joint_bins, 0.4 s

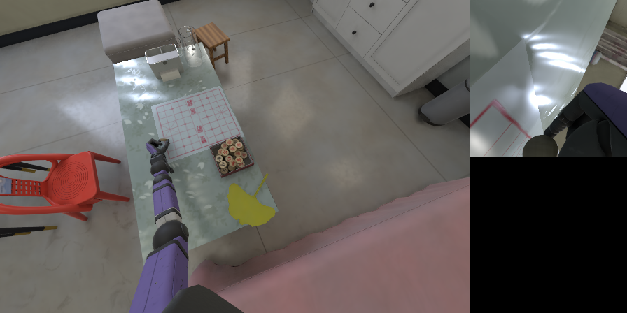R joints -58 27 44 2 -4 -89, 411 570 32, 91 26 -33, -35 91 -24, 17, tips 16 20 122, 15 71 123, 7 34 81, -8 30 73, -18 31 65. Torso joints 18. Base. Camera 249 27 815, 32 17 -93, 47 -88 0

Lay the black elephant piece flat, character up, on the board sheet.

128 132 115 127 136 131 6 128 130 128 128 127 127 128 127 127 128 128 127 128 128 127 128 128 128 128
